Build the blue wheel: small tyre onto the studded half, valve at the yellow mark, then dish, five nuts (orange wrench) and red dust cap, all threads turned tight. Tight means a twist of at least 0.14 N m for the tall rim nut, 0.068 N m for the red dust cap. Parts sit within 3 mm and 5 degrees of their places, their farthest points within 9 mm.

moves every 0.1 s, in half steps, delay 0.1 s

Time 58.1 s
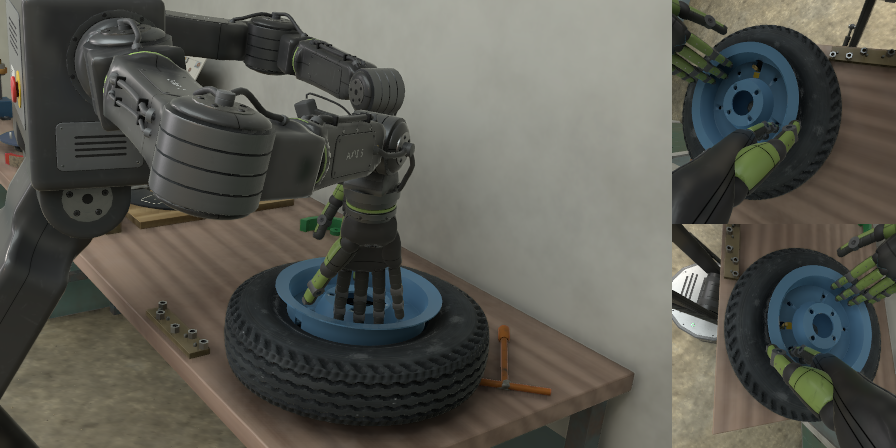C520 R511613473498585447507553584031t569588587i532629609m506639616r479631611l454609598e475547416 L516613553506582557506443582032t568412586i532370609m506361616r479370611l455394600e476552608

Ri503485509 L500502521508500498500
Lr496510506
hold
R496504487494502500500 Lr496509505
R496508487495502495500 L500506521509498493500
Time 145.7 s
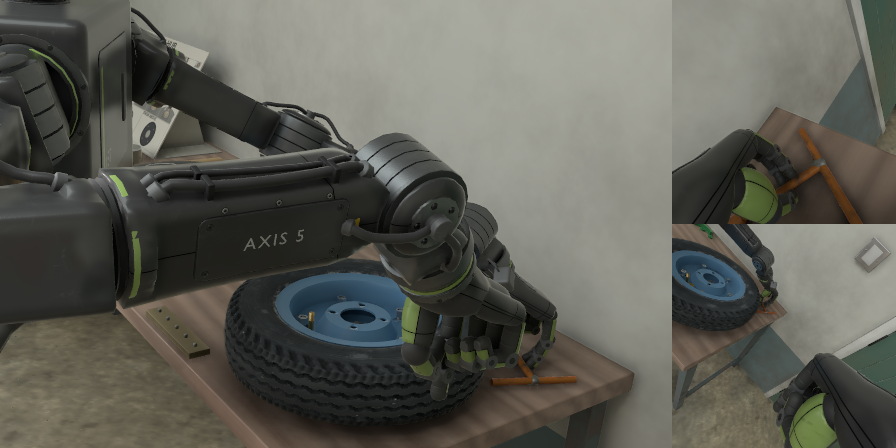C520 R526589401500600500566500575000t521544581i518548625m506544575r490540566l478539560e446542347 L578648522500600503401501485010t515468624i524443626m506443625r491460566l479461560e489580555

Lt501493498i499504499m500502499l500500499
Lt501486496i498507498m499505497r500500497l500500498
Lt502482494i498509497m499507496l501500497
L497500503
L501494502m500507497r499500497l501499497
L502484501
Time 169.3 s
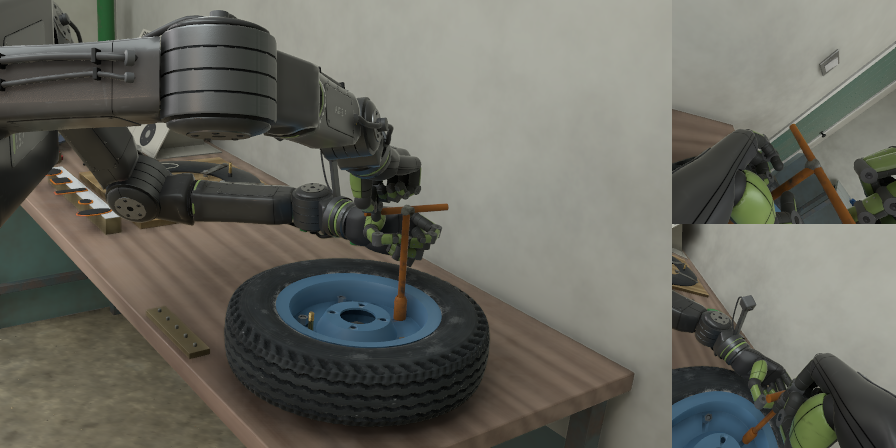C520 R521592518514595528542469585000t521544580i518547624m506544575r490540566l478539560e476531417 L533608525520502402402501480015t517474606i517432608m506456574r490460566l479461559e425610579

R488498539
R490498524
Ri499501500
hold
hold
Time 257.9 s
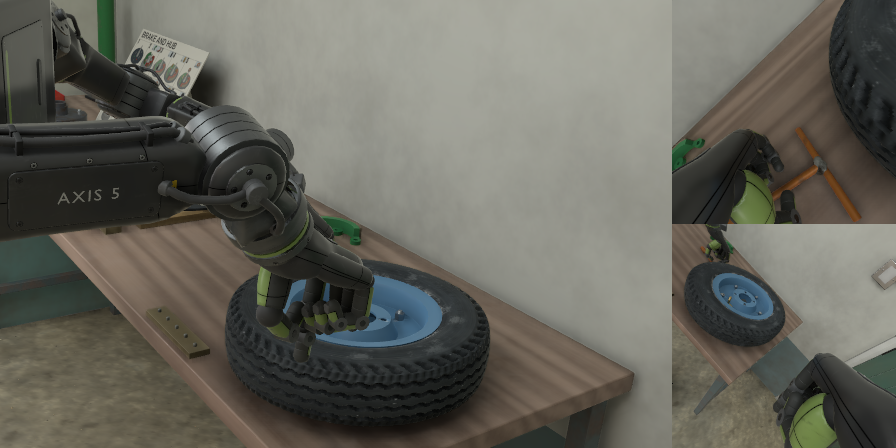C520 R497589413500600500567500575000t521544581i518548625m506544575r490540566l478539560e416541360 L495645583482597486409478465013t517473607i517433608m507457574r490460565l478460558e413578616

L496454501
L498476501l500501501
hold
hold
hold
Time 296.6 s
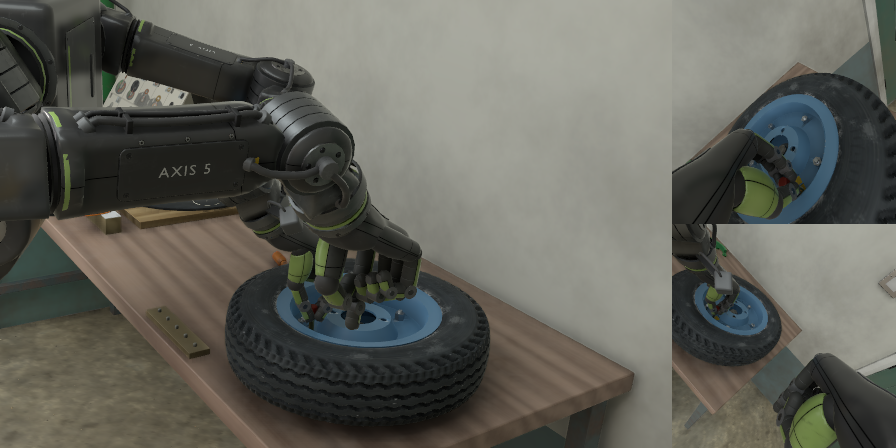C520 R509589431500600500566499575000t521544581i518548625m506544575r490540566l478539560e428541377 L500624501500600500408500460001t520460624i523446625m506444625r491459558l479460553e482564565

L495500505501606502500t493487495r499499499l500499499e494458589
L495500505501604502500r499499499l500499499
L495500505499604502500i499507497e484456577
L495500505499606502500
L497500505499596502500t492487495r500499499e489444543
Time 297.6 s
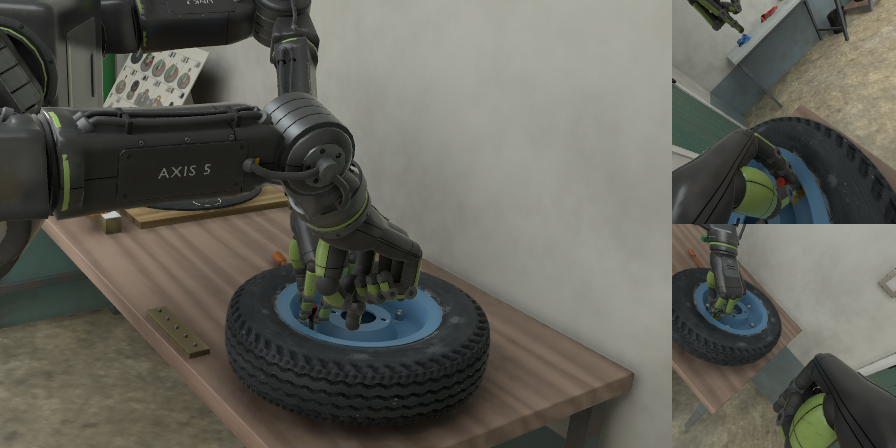C520 R509589431500600500566499575000t521544581i518548625m506544575r490540566l478539560e428541377 L499624502500600501467500594000t515461624i523451623m506441626r490458556l478459551e479537590

L502498501498538501500i500499501m500513494e499534513
L502496501498540501500
Re500500500 L500496500498540501500e495576520
L502496499500550500500e494586510
L502494499500570500500e496602487
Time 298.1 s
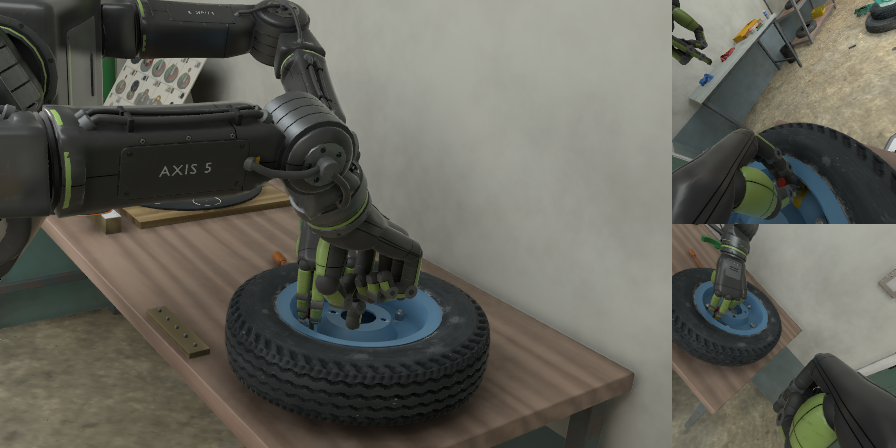C520 R509589431500600500566500575000t521544581i518548625m506544575r490540566l478539560e428540377 L499624503501600500503500600001t515461624i523450624m506441626r490457556l478459551e479544592

L502494499498586501500
L502494499498596501500
L504494499498604501500
L503494497498606501500
L501494496500604500500e517494385
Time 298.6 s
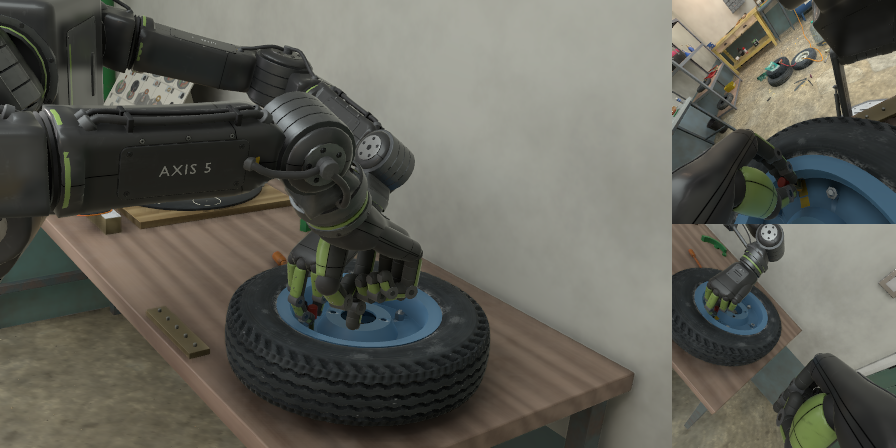C520 R509589431500600500566500575000t521544581i518548625m506544575r490540566l478539560e428540377 L500624503501600500576500564001t515461624i523449624m507441626r490457556l478459551e481561580

L501494496500604500500
L501494496500606500500t495486494m499510495
L500494494500606500500e495482393
L498494494500602500500
L496494495502584499500e489498439
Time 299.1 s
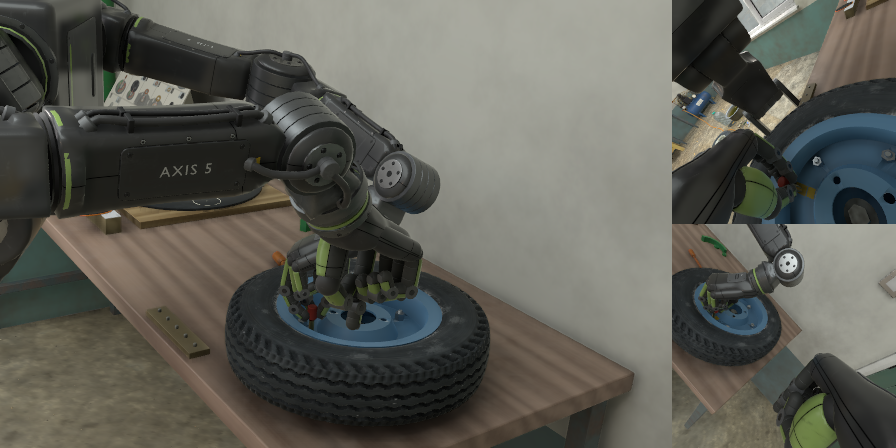C520 R509589431500600500566500575000t521544581i518548625m506544575r490540566l478539560e428541377 L501624503500600499597500475001t515461624i523448625m506441626r490457556l478459551e482559553

L495494495502562499500t496491496m500508496
L495494497500534500500t499497499i500501500m500503499
Lt500501500i500499500m500499500
Lt500503500i500496500m500497500
Lt499505500i500493500m500495500
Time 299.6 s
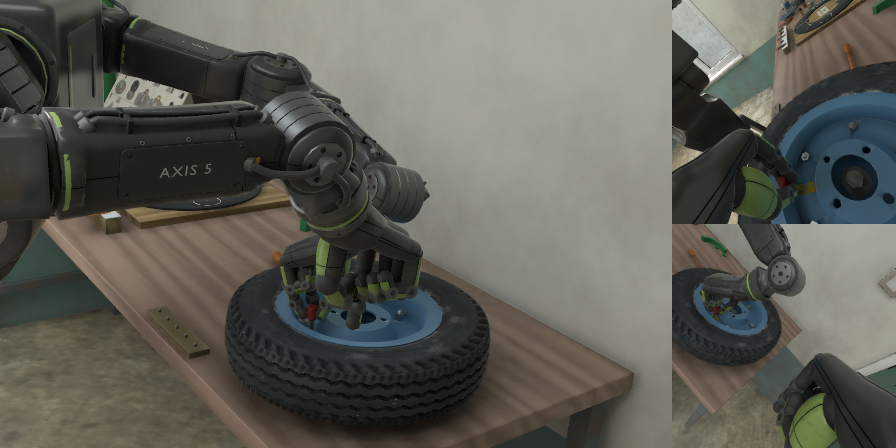C520 R509589431500600500566499575000t521544581i518548625m506544575r490540566l478539560e428541377 L501624502500600500580500440004t516462624i523447625m506440626r490457556l478459551e481558546

Lt499511500i501486500m500491499r500500503l501502503
Li500486500m500490499r500502506l501502505
Lt500506500i500489500m500496499r500501504l500501504
Li500498501m500501500r500502506l500501502
Lm500503500l500500502
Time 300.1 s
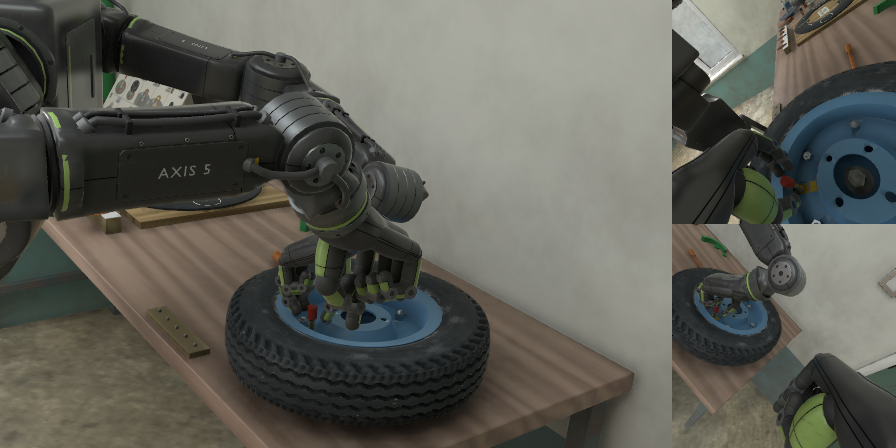C520 R509589431500600500566499575000t521544581i518548625m506544575r490540566l478539560e428541377 L500624502500600500580500440027t515473624i524431625m506430625r490458561l478460555e481558545

L499498502500494500500i500503500
L497498503500474500500r500500502
L497498503500450500500m500501500l500500502
L497498505500424500500
L495498504500406500500e506510565
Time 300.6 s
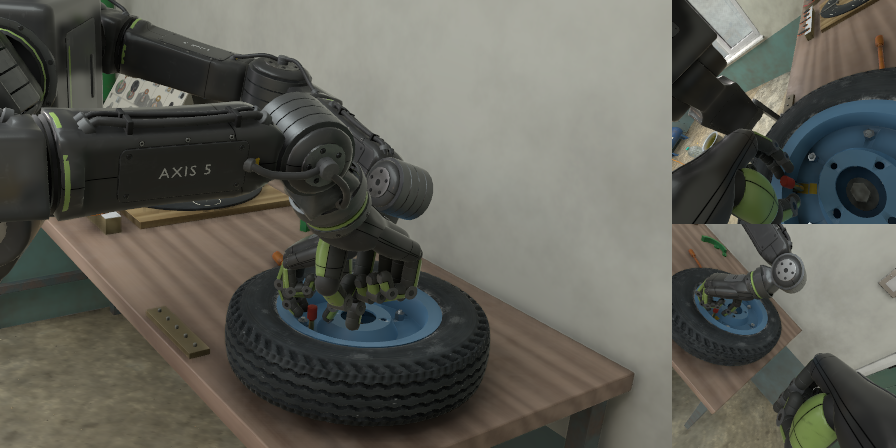C520 R509589431500600500566499575000t521544581i518548625m506544575r490540566l478539560e428541377 L500624502500600500593500463024t515473624i524434625m506433625r490459566l478461558e481560548

L495496505500396500500l501500501
L495496504500396500500
L495498504500396500500
L494498502500396500500e486512604
L494498502500394500500
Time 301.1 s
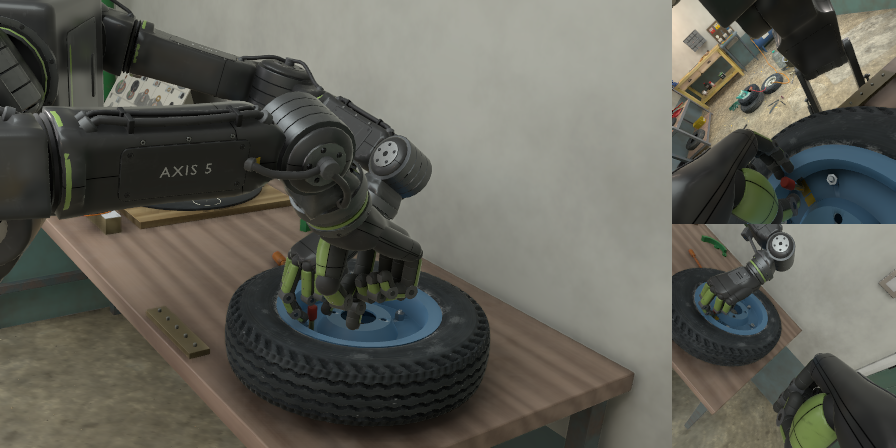C520 R509589431500600500566500575000t521544581i518548625m506544575r490540566l478539560e428541377 L500624503500600501584499554024t515473624i524434625m506434625r490459566l479461559e482564571

L494498502500396500500
L494498502500404500500
L494500502500410500500e482480561
L494500502500416500500e486478546
L496500501500424500500e488492530
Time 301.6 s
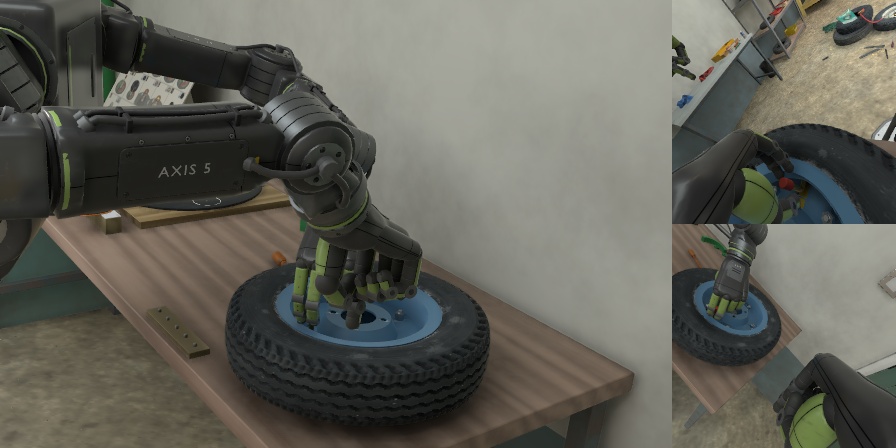C520 R509589431500600500566499575000t521544581i518548625m506544575r490540566l478539560e428541377 L500624503500600501510499599024t515473624i524434625m506434625r490459566l479461559e476563593

L496500499500426500500
L496500501500424500500
L498500501502422499500
L500500500502420499500
L500500500501408498500i500499501
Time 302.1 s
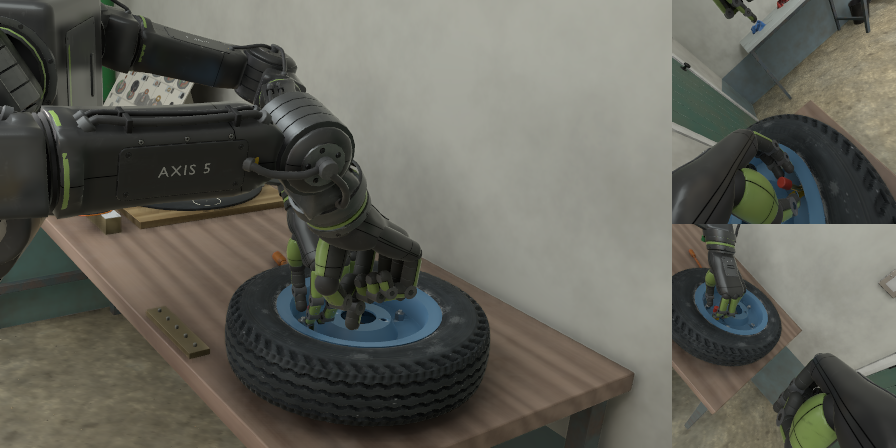C520 R509589431500600500566499575000t521544581i518548625m506544575r490540566l478539560e428541377 L499624502499600501445499583024t515473624i524434625m506434625r490459566l479461559e474563598

L502500499501400498500
L502502499501394498500
L500500500501394498500
L500500500502394499500t501500501
L500500500502396499500
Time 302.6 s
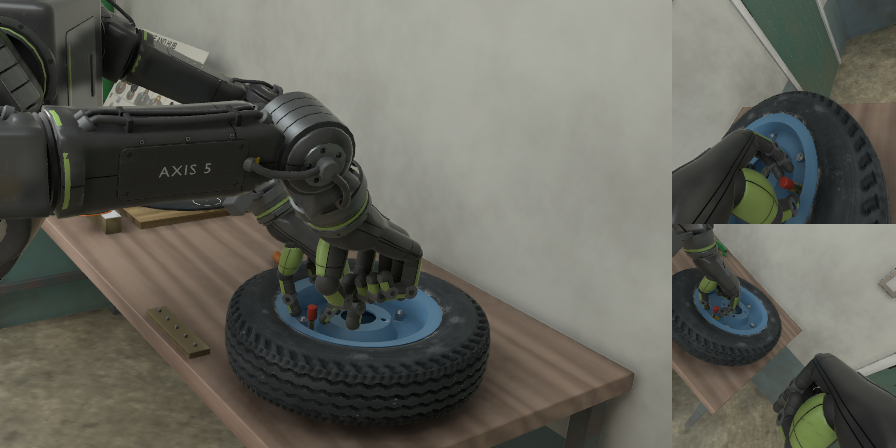C520 R509589431500600500566500575000t521544581i518548625m506544575r490540566l478539560e428541377 L499623502500600499400500506024t514473624i524433626m506434625r490459566l479461559e475577584

L498500501502404499500e506514405
L498502501502414501500e529450419
L501500502502412501500t502500500
L501500504504402501500t503500500
L501500504504408501500t503500500
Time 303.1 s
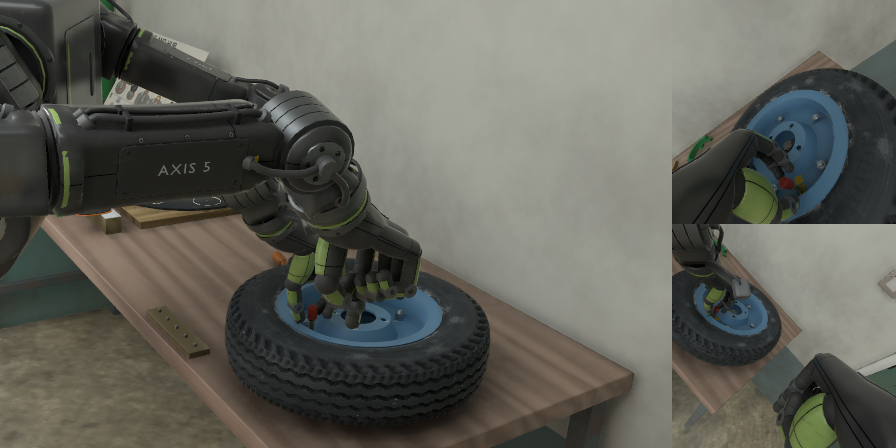C520 R509589431500600500566500575000t521544581i518548625m506544575r490540566l478539560e428540377 L500624501500600499430499428024t513473624i524433626m506434625r490459566l479461559e479573562

L501498502502424499500
L499498502500448500500t503500500
Le501484483
Lt502500500
Lt501500500
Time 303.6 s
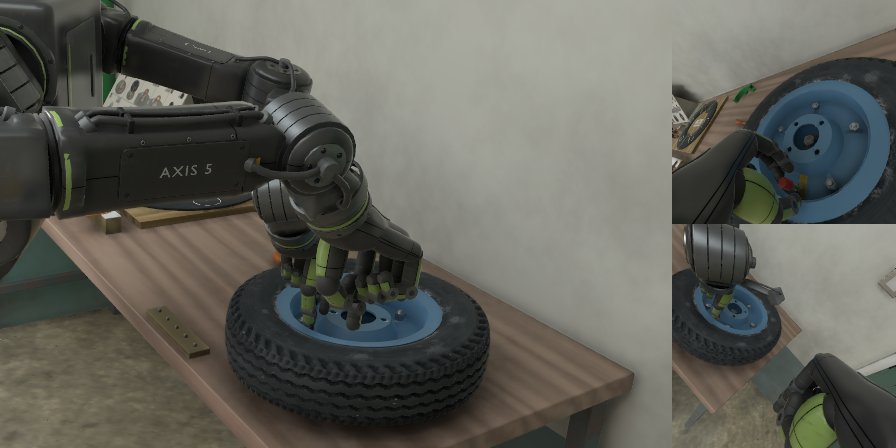C520 R509589431500600500566500575000t521544581i518548625m506544575r490540566l478539560e428540377 L500624501501600500471500404024t516473624i524433626m506434625r490459566l479461559e482561550

hold
L499498502500498500500t499495500i500507500m500505500
Lt498495500
Li500507499m500505500
Lt499495500i500507499m500505500
Li500506500m500505500
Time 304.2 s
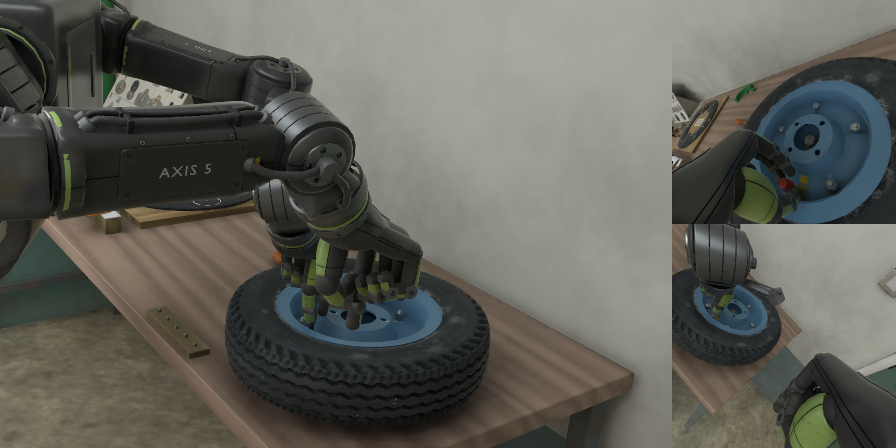C520 R509589431500600500566499575000t521544581i518548625m506544575r490540566l478539560e428541377 L500624501500600500472500404015t515469624i524440626m506438625r490459566l479461559e482561550

Lt500495500m500505500
Lt500495500i500505500m501500500
Lt500498500m500501500
Lt500493498i499504499m500504498r500500499
Lt501488496i498505498m499508497r500500497l500500497
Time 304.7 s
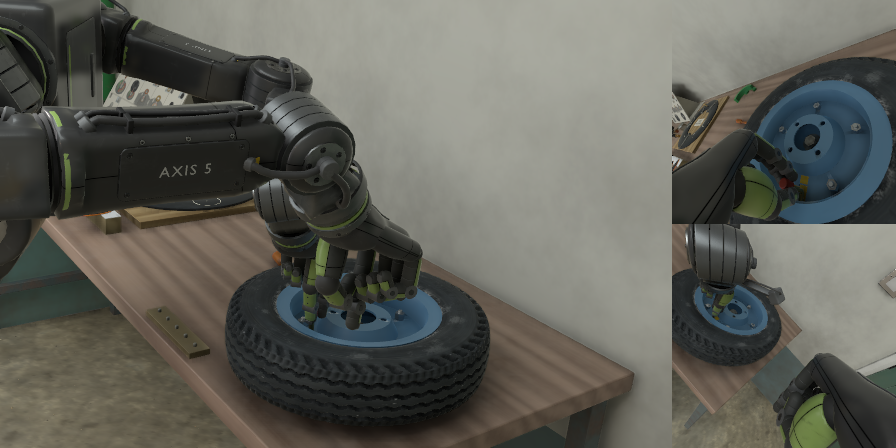C520 R509589431500600500566499575000t521544581i518548625m506544575r490540566l478539560e428541377 L500624502500600500472500404006t515465625i524446626m507441626r490459566l479461559e482561550

L496500501500514500500t501488495i498505497
L496500501500536500500t501487496i498506498m500509497r500500497e502500514
L497500503500562500500t501488496r500500497l501499498e502512529
L495500504500584500500i499506498l501499498e500524552
L495500504498600501500t500487496m499509496r500500497l501499498e499524569
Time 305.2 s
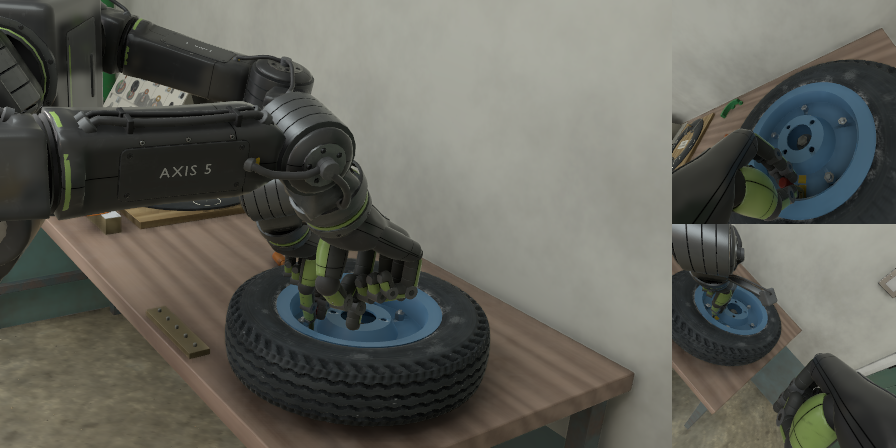C520 R509589431500600500566499575000t521544581i518548625m506544575r490540566l478539560e428541377 L500624501500600500449500414003t516463624i523448626m506443626r490460562l479460556e482561554

L494500502499606502500t499485495i499507497r500500497l500500498
L495500504500606500500t496485494i498507497m499509495l500500498
L495502504500604500500t496485494i498508497m500510495r500499497l500500498
L495502505500604500500t495485494l500499498e493460587
L495500505499604502500m500509496
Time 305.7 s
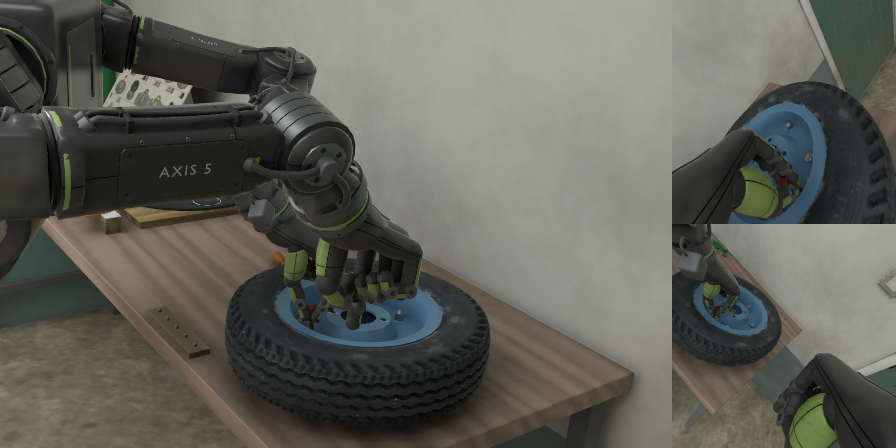C520 R509589431500600500566499575000t521544581i518548625m506544575r490540566l478539560e428541377 L500623501500600500400500490000t519460624i524449625m506444625r490459558l479460553e482559574

L497500505499606502500t493487495i498504498r499499499e483454582
L497500505499606502500
L497500505498594501500e490444538
L497500505498576501500
L497500503498564501500
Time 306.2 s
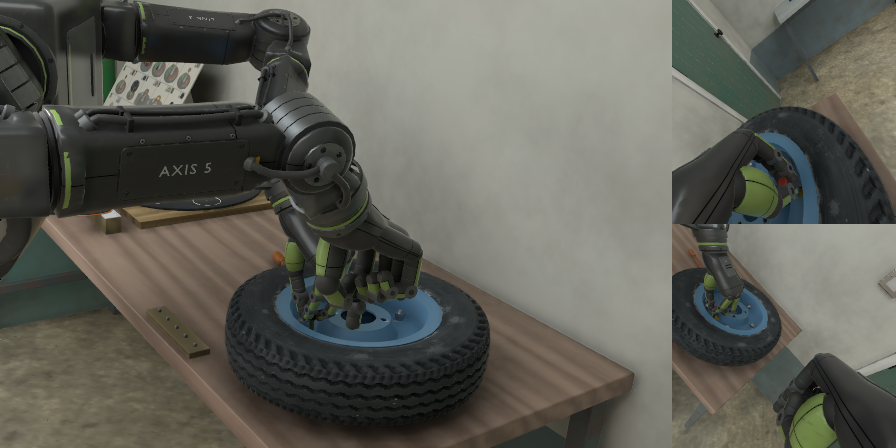C520 R509589431500600500566500575000t521544581i518548625m506544575r490540566l478539560e428541377 L499624502500600501434499575000t518460624i523450624m506443626r490458556l479459551e479547592

L499500502499558502500
L499498504499550502500t494487494i499502499m500511495r500499499
L501496504498542501500e503490489
L501496502498540499500t494489496i500499501m500510496
L500496500498540499500t494487495m499511495l500499500e495572528
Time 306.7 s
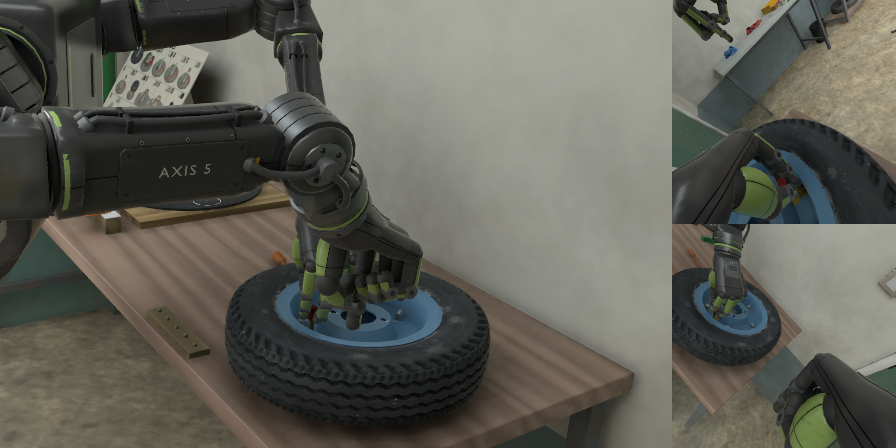C520 R509589431500600500566499575000t521544581i518548625m506544575r490540566l478539560e428541377 L499624502500600501478499598000t517461624i523452623m506442626r490458556l478459551e480534588

L500496500498540501500t494485494m499513493
L500496500500552500500e495592505
L500494500500572500500i500501499e496602487
L502494501498588501500
L502494501498600501500
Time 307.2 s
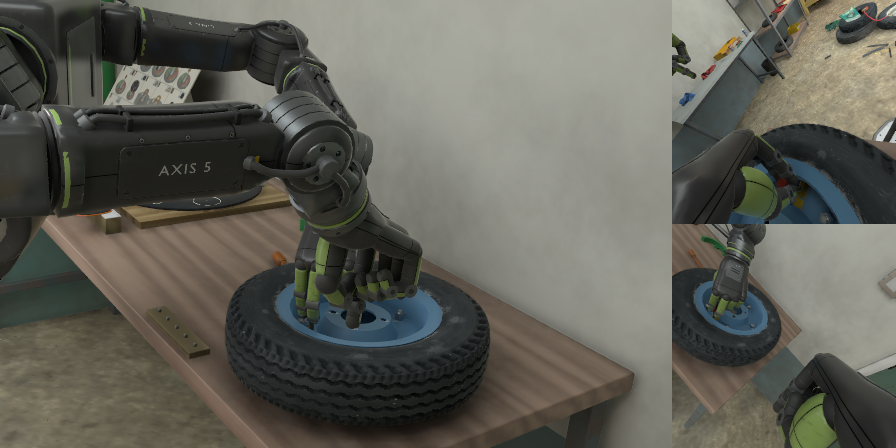C520 R509589431500600500566499575000t521544581i518548625m506544575r490540566l478539560e428541377 L499624503500600501524499597000t515462624i523451624m506442626r490457556l478458551e479555592

L502494499498604499500i500499500
L501494498498606501500e520502393
L501492498500606500500
L501492496500606500500
L501494496500606500500e500486388
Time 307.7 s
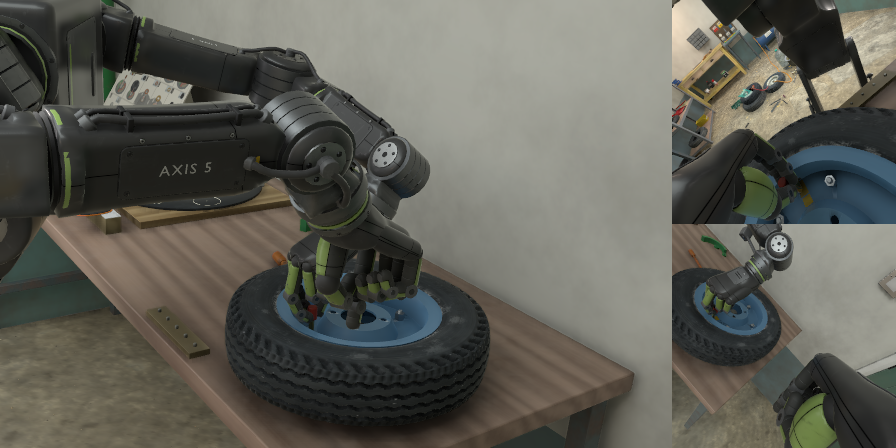C520 R509589431500600500566500575000t521544581i518548625m506544575r490540566l478539560e428541377 L500624503500600500592500539000t516461624i523451624m506442626r490457556l478458551e483561569

L498494494499606498500
L498494494499600498500t494486494i500501500m500512494
L497494497500582500500
L495494497502560499500t496491497m500509497
L495494497502532499500t499498499i499500500m499503499
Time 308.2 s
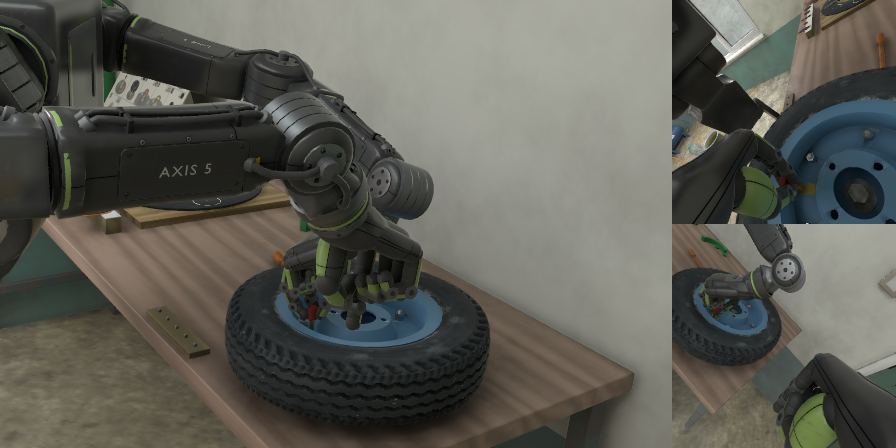C520 R509589431500600500566500575000t521544581i518548625m506544575r490540566l478539560e428541377 L501624502500600499588500452000t516460624i524450624m507441626r490457556l478458551e481558547

Lt500502500i500498500m499500500
Lt500504500i500496500m499498499
Lt500507500i500491500m499495499r500500501l500500501
Lt500510500i501485500m500491499r500500503l500502503
Li501484499m500491499r500501503l501503504
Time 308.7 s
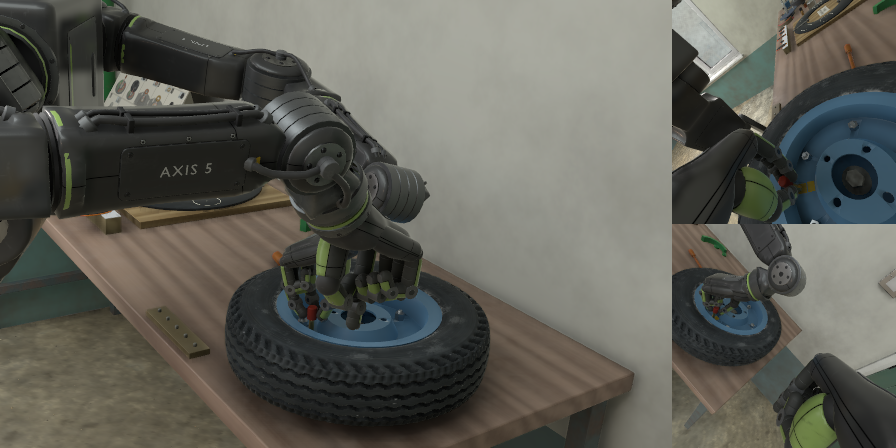C520 R509589431500600500566500575000t521544581i518548625m506544575r490540566l478539560e428541377 L501624502500600500580500440008t516465624i524445625m506438626r490457556l478458551e481557545

Li499487500m500498500r500502507l500501504
Lt499502501i499497501m500502500r500501504l500500502
Li499503501r500500504l500500502
Lr500500502
Lr500500502l501500502
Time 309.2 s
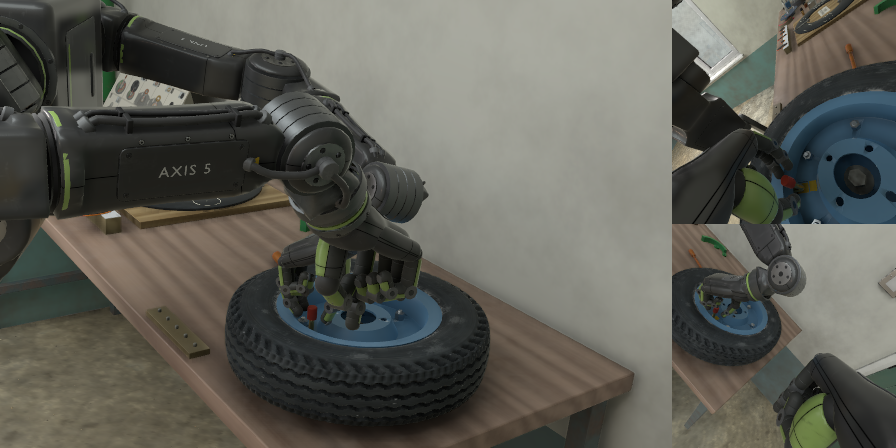C520 R509589431500600500566499575000t521544581i518548625m506544575r490540566l478539560e428540377 L500624502500600500580500441026t515473625i524431625m506433625r490459563l478460556e481557545

L497498503500494500500r500500502
L497498503500472500500r500500502l500500502
L497496505500446500500r500501501
L497496505499420498500
L497498505499404498500l501501501
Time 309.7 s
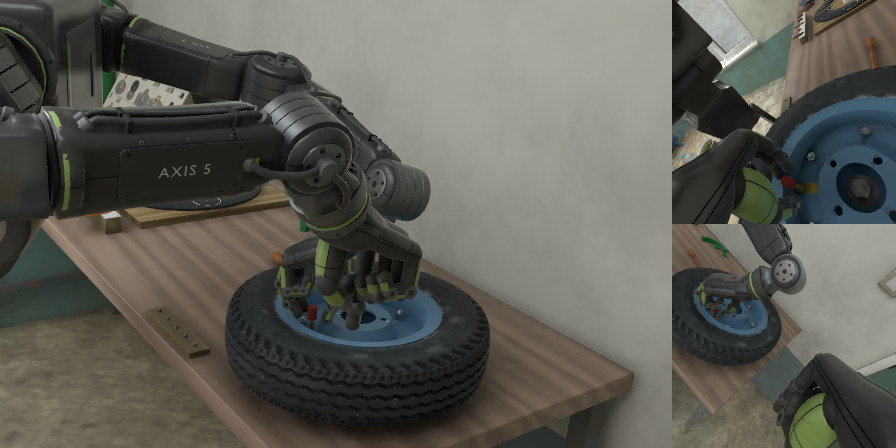C520 R509589431500600500566499575000t521544581i518548625m506544575r490540566l478539560e428540377 L500624502500600500591500458025t515473625i524434625m506433625r490459566l478460559e481559548

L495498505500398500500
L495498504501396502500e497518594
L494498502500396500500
L494496502500396500500
L494498502500396500500e478510600
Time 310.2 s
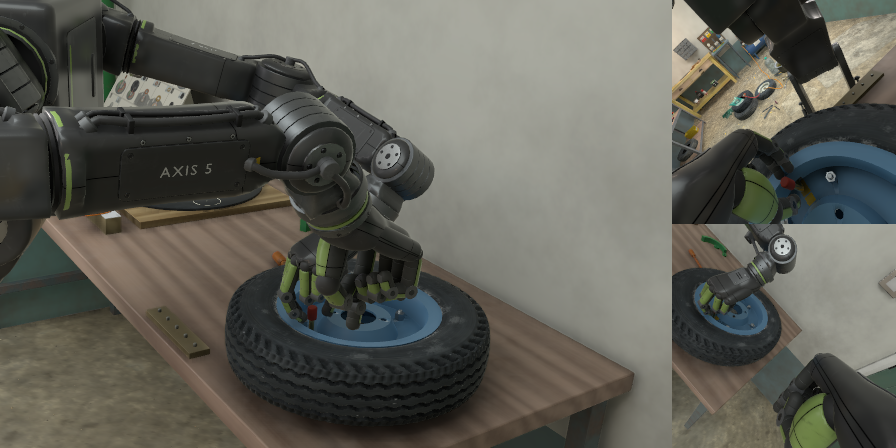C520 R509589431500600500566499575000t521544581i518548625m506544575r490540566l478539560e428541377 L500624503500600501588499548025t515473625i524434625m506433625r490460566l479461560e482564571

L494498502500396500500
L494500502500402500500e477488579
L494500502499410498500
L496500501499418498500
L496500499500424500500e488490532
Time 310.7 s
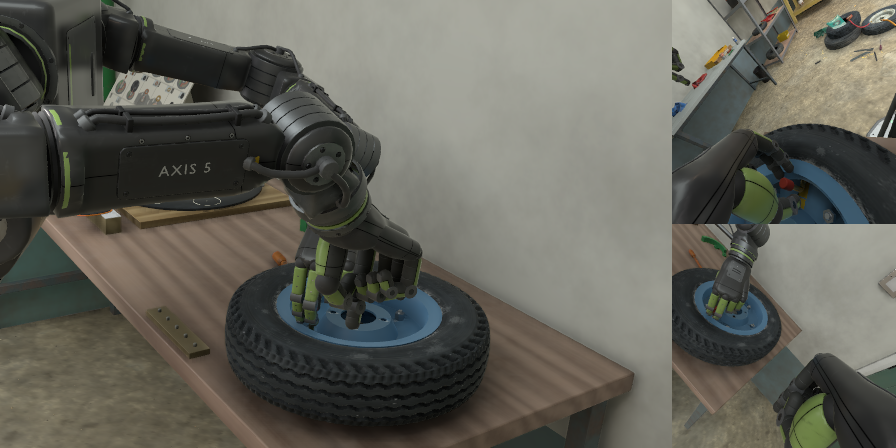C520 R509589431500600500566499575000t521544581i518548625m506544575r490540566l478539560e428540377 L500624503501600501516499599025t515473625i524434625m506433625r490460566l479461560e476562594

L496500501500426500500
L496500501500424500500
L498500501500424500500
L500502500500418500500
L502502499502406499500i500499501
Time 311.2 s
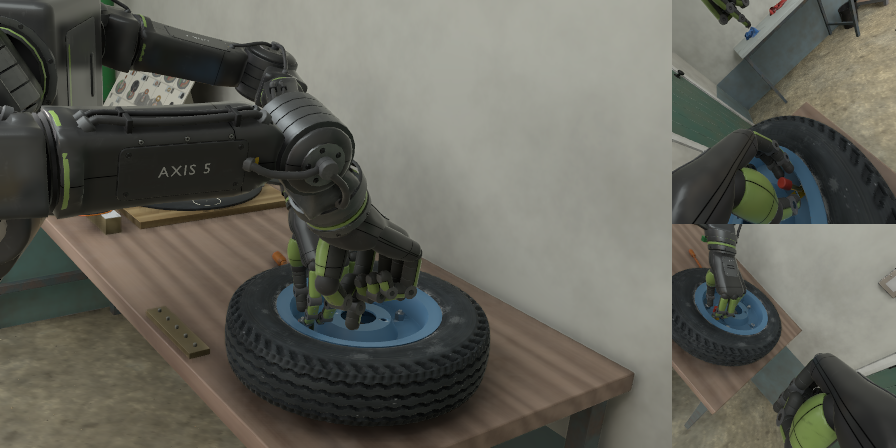C520 R509589431500600500566499575000t521544581i518548625m506544575r490540566l478539560e428541377 L499624502500600500450500587024t515473625i524434625m506433625r490460566l479461560e474563598

L500500500501398498500
L499500498501396498500t503500500
L497500497500394500500t506501500
L496500495502394499500t507503500
L498500499504398499500t505502500e500540396
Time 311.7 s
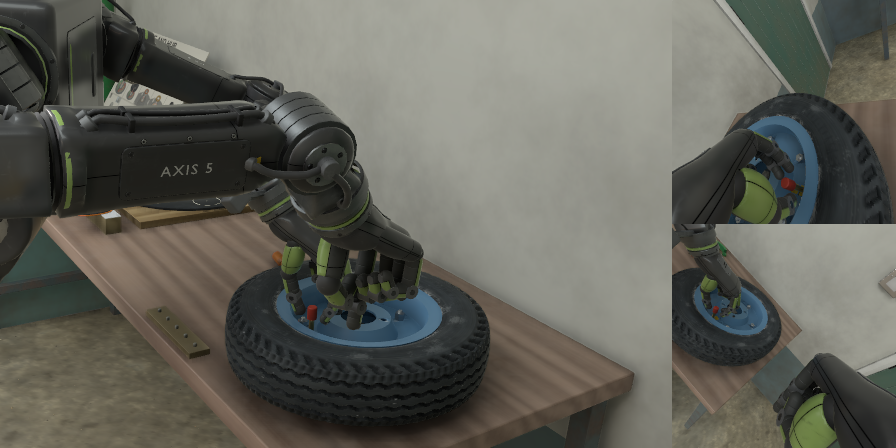C520 R509589431500600500566500575000t521544581i518548625m506544575r490540566l478539560e428541377 L500623502500600499401500513023t513471624i524433626m506433625r490460566l479461560e475577583

L498500501502406499500e507510409
L499500502502414501500t500501500e530448423
L501500504502412501500t499500500
L503498503502402499500
L501498504502406499500
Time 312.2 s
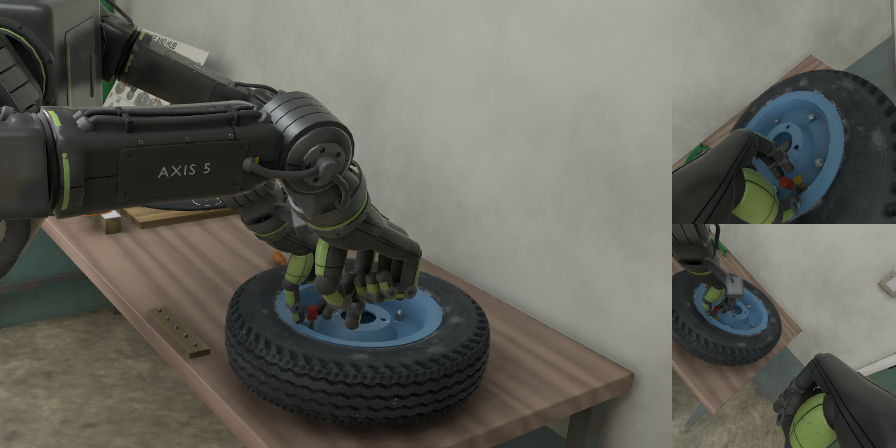C520 R509589431500600500566500575000t521544581i518548625m506544575r490540566l478539560e428541377 L500624501500600499425499434025t515473624i524433626m506433625r490460566l479461560e479572561

L499498502502424501500
L497498503502454501500t501500501
L499498502500480500500
hold
hold
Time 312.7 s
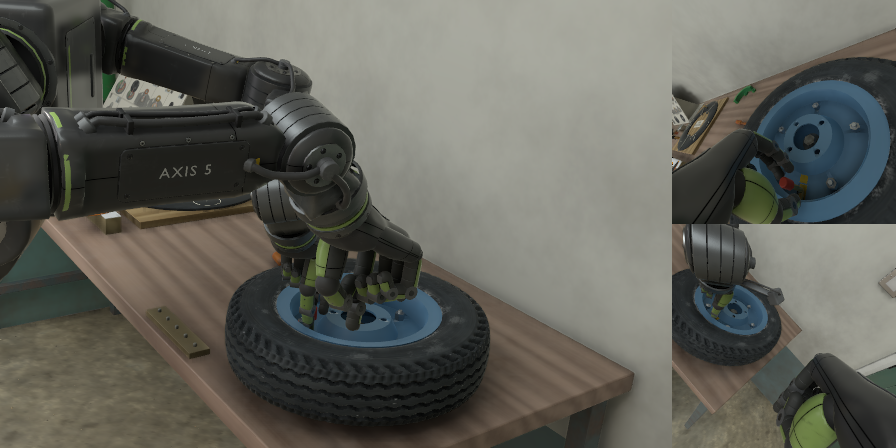C520 R509589431500600500566500575000t521544581i518548625m506544575r490540566l478539560e428541377 L500624501501600500472500404024t515473625i524433626m506433625r490460566l479461560e481562550

Lt500497500i500503499m500501500
Lt500493499i500507499m500505500
hold
Lt500494500m500505500
Lt500496500i500504500m500505500
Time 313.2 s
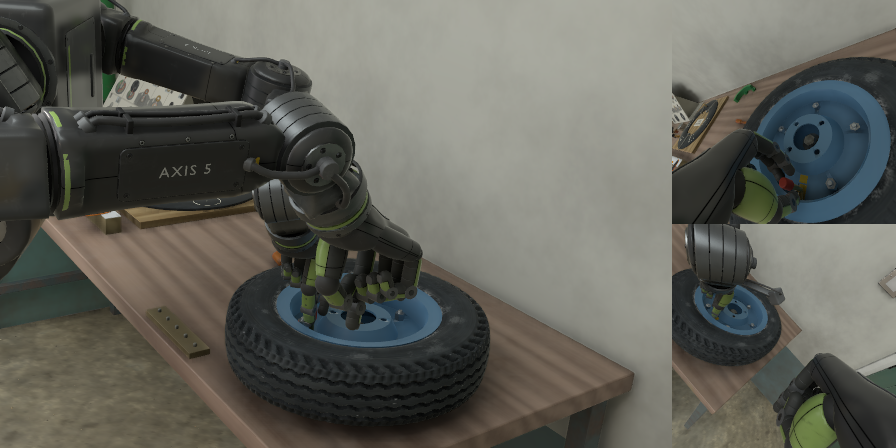C520 R509589431500600500566499575000t521544581i518548625m506544575r490540566l478539560e428541377 L500624501500600500472500404015t515469624i524439625m506437625r490460566l479461560e481562550

L497498503t500496500i500504500m500505500
Lt500494500m501500500
Lt500495500i500504501m500499500
Lt500500499i500504501
Li500504500
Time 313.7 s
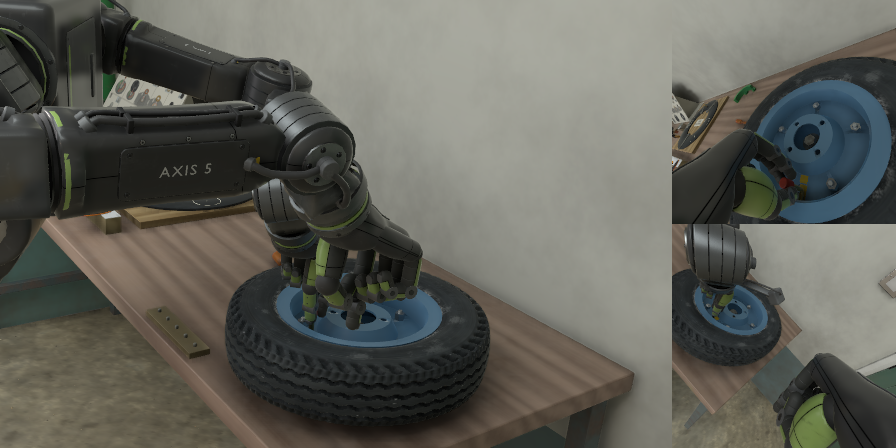C520 R509589431500600500566499575000t521544581i518548625m506544575r490540566l478539560e428541377 L500624501500600500472500404007t515464625i524444626m506440626r490460566l479461560e481562550

Lt501489497i499504498m500505498r500500499l500500499
Lt501482494i498506496m500508496r500500497l500500497
Lt501487497i499504498m500506498l501500497e501492496
L497498503500514500500t501487496i499505498m500506498r500500497
L497498505500536500500t501485495i498506497m500507497r500500497l501499497e502498516
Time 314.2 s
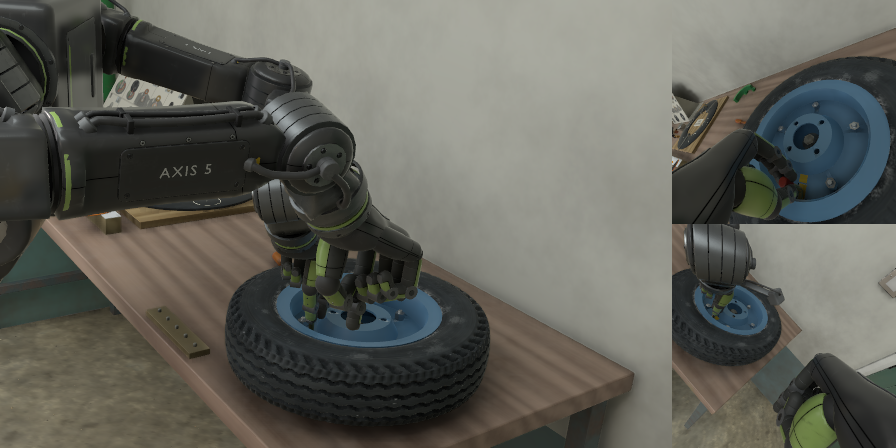C520 R509589431500600500566499575000t521544581i518548625m506544575r490540566l478539560e428541377 L500624501500600500472500404003t515462624i524446625m506441625r490460563l479461557e482561550

L497500505500564500500t501484494i498507497e502514535
L497500505500588500500t501482493m499509496r500500497l500500498e499528556
L495500504500600500500t500480492i498507497m499509496r500500497l500500498e499522571
L495498505500604500500t499478491i498508497m499510496l500500498
L495500505500606500500t497479491m500509496r500499498l500499498
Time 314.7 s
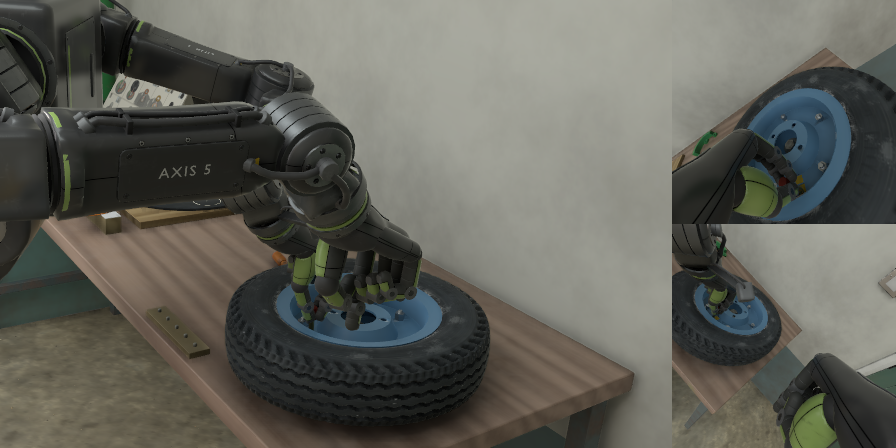C520 R509589431500600500566499575000t521544581i518548625m506544575r490540566l478539560e428540377 L500624501500600500421500439000t519460624i523447625m506442625r490460559l479460554e482564562

L497500505500606500500t494482492i498510496
L498500507499606502500t493483492r500499499l500499499e493458591
L498500507499606502500
L498500507498606501500t491484492i498508496r499499499l500499499e484454575
L499500504498606501500
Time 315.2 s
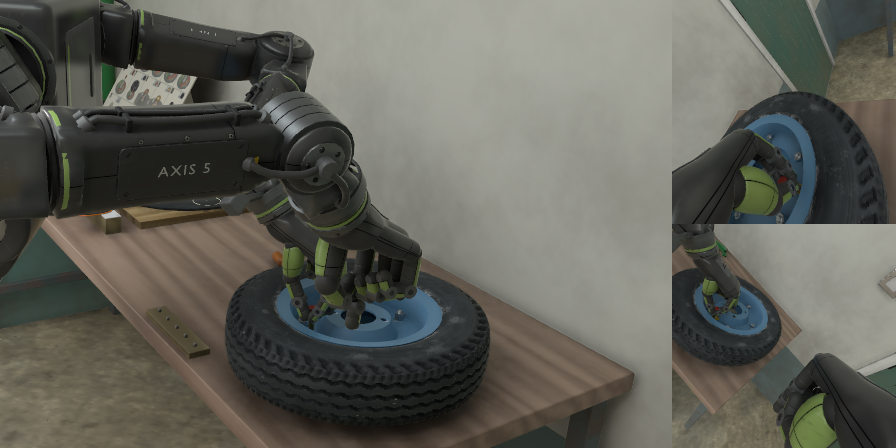C520 R509589431500600500566499575000t521544581i518548625m506544575r490540566l478539560e428540377 L499624501500600500405500530000t521457623i523448624m505443625r490459557l478459552e481555584

L499498504498594501500t490484493r500499499
Re500498500 L499498504498576501500t489484492i499507497r500498499e496442509
L497498503498564501500
L496498501498558501500t496482492i499510496
L496498501498550501500e506450469
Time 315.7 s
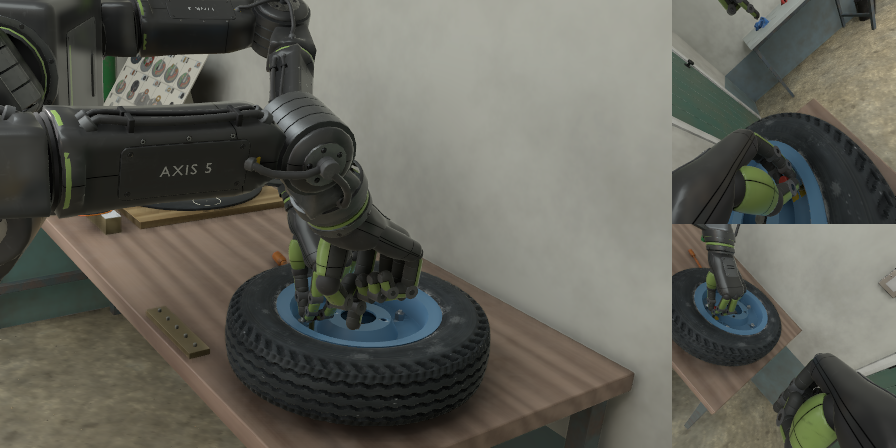C520 R509589431500600500566499575000t521544581i518548625m506544575r490540566l478539560e428540377 L499624502500600501454499589000t522457623i523446624m505444624r490457556l478458551e479540592

L500496500500542500500i499506498e503494489
L500496500500540500500
Re504500501 L498496501498542501500e496570524
L496494499498542501500e494580523
L498494499498554501500e494594508
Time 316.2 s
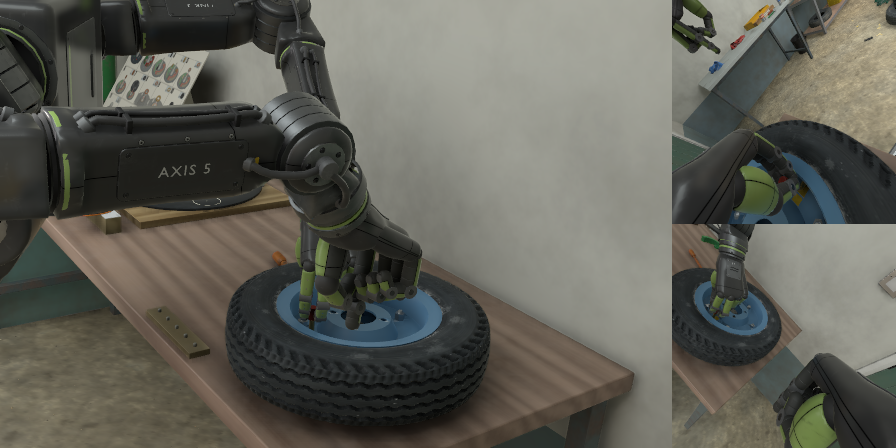C520 R509589431500600500566499575000t521544581i518548625m506544575r490540566l478539560e428541377 L500624503500600501493499600000t522456623i524448624m505443624r490457556l478458551e479541591

L498494499498574501500e497598482
L498492499498590501500
L498492499498600501500
L498492499498604501500
L499492498498608501500
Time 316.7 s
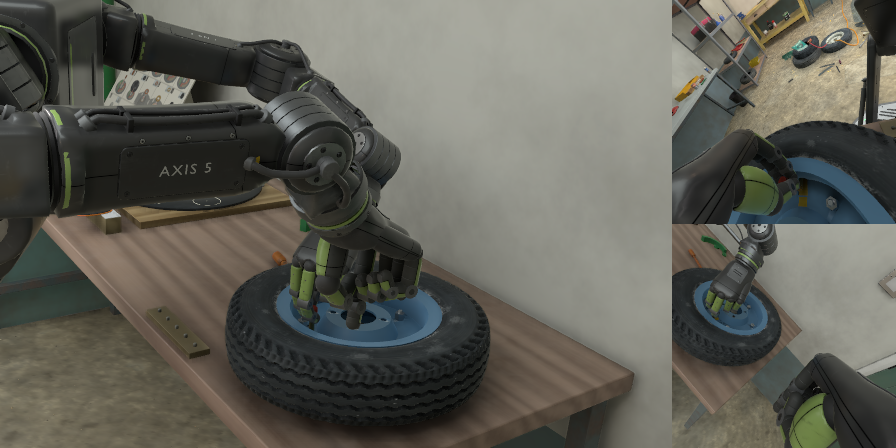C520 R509589431500600500566500575000t521544581i518548625m506544575r490540566l478539560e428541377 L500625503500600500557499582000t522456623i524448624m505443624r490457556l478458551e480560584

L499492496500606500500e514492386
L497492497499606498500e510480387
L497492497499606498500e502484389
L497492497502606499500e494488396
L497492497502600499500i497507497m500509495e489494416
